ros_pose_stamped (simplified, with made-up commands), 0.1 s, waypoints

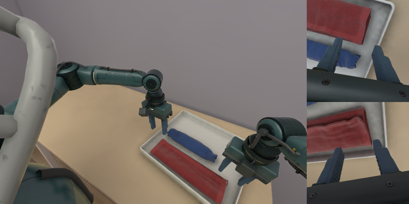R 458 -248 124, 2 14 -99, -8 -99 -14, 49. L 481 34 126, -1 -16 -99, 8 98 -16, 50. Base. Camera 133 -185 548, 66 48 -58, 59 -81 1
right_pose: {position: {x: 0.4578, y: -0.2481, z: 0.1239}, orientation: {x: -0.997, y: 0.039, z: -0.005, w: 0.071}}
right_gripper: {position: 0.0487}
left_pose: {position: {x: 0.4809, y: 0.0340, z: 0.1257}, orientation: {x: -0.041, y: -0.996, z: 0.082, w: 0.003}}
left_gripper: {position: 0.0500}
base: {forward: 0.0000, left: 0.0000, turn_left: 0.000}

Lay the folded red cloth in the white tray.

right_pose: {position: {x: 0.4561, y: -0.2674, z: 0.1810}, orientation: {x: -0.997, y: 0.037, z: -0.005, w: 0.069}}
right_gripper: {position: 0.0602}
left_pose: {position: {x: 0.4830, y: 0.0530, z: 0.1828}, orientation: {x: -0.040, y: -0.996, z: 0.076, w: 0.005}}
left_gripper: {position: 0.0596}
base: {forward: -0.0001, left: 0.0002, turn_left: 0.000}
